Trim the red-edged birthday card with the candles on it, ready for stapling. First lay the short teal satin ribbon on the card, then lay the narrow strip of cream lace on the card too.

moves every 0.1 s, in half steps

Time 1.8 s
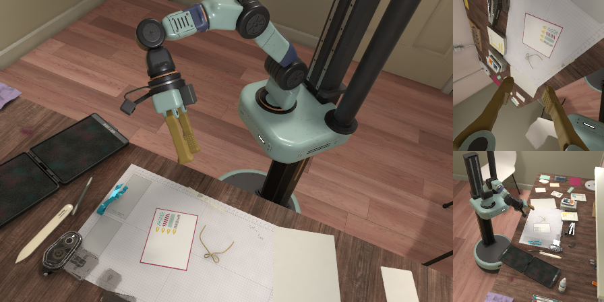C549 R497634360535575444514556582054e521587417

R412532498498486559500
R410534498501482559500
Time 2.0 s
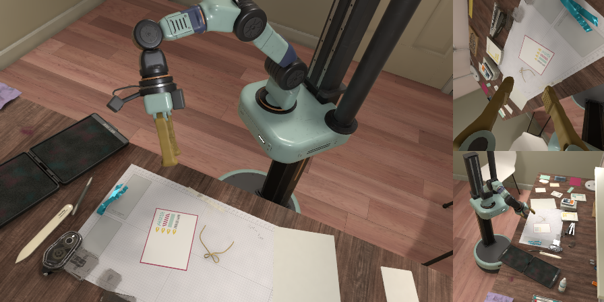C549 R488637359522580445497557582054e520588416

R405538499503480558500
R402540499506480558500
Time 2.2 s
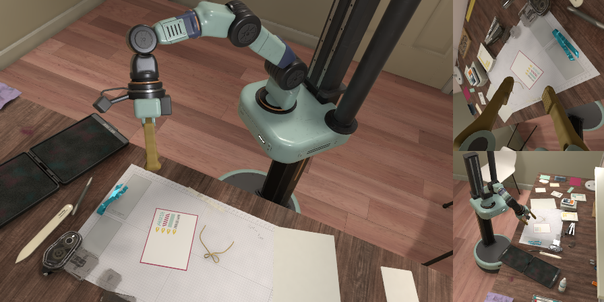C549 R478641359510584446479554581054e518591415

R400540499508478561500
R397542499511476561500
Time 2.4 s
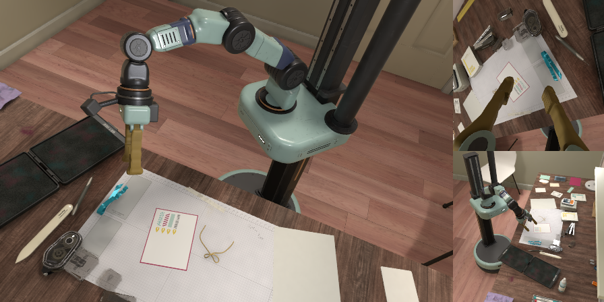C549 R467646359496586449462546580054e516595413

R397548499514474561500
R395552497517474561500
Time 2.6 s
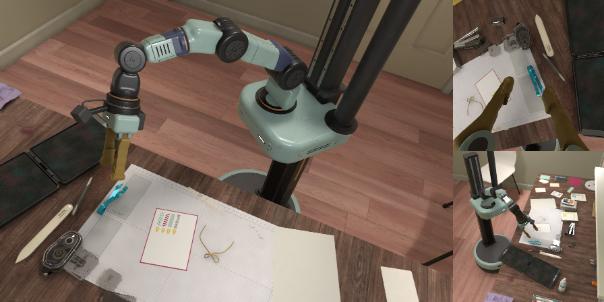C549 R457651359482586453446532578054e513599412

R395552494518476563500
R408556490521476560500
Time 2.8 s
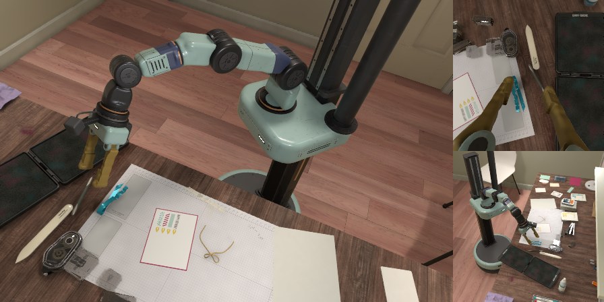C549 R446657358468584456434514574054e510605410

R428560485523476556500
R470554477520478542500
